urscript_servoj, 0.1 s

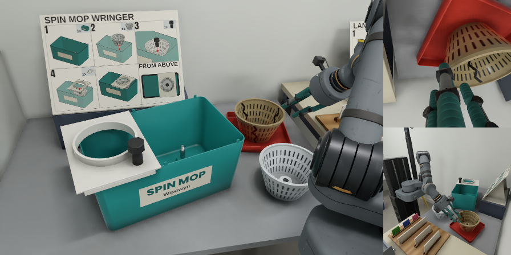R joints -55 93 37 108 61 41 18, 613 -20 139, 59 25 -77, -69 65 -32, 38. Torso joints 672. Camera -190 466 691, 79 -14 -59, -16 -99 2
servoj([-0.9617, 1.6148, 0.6510, 1.8772, 1.0618, 0.7230, 0.3130])
rq_move(179)
set_torso([0.672])

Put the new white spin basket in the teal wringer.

servoj([-0.9637, 1.7140, 0.5427, 2.0163, 0.9548, 0.7874, 0.2459])
